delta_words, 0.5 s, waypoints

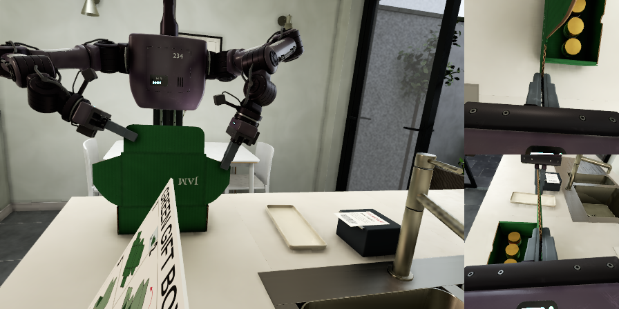R -234 132 701, 90 42 10, 19 -19 -96, 2. L -5 198 740, -37 93 -8, -20 1 98, 2. Base. Camera 388, 1 22 97, 100 -7 0

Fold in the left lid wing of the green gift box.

R left 3 down 6 away 14 tipnear 22 tipright 4 close 2 L up 1 tipaway 1 close 2 B500500500
